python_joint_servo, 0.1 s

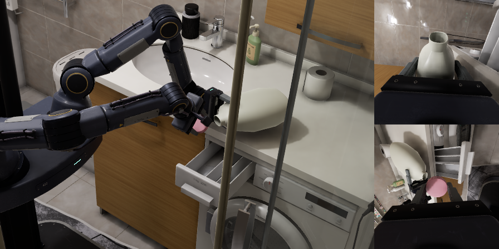R joints -19 72 54 59 -43 54 -120, 487 293 176, -1 64 -77, 1 -77 -64, 53. L joints 40 44 -25 104 120 86 -71, 495 499 91, 99 -10 -1, -1 -2 -100, 90. Torso joints 541. Camera 1236 -885 1219, -45 66 -60, 81 59 5
right.servo_j([-0.330, 1.251, 0.941, 1.024, -0.759, 0.940, -2.095])
right.gripper.move(0.053)
left.servo_j([0.694, 0.767, -0.432, 1.817, 2.087, 1.502, -1.236])
left.gripper.move(0.090)
torso.move(0.541)

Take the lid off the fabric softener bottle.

right.servo_j([-0.329, 1.252, 0.941, 1.027, -0.760, 0.938, -2.094])
right.gripper.move(0.043)
left.servo_j([0.686, 0.796, -0.448, 1.805, 2.111, 1.552, -1.331])
left.gripper.move(0.081)
torso.move(0.542)
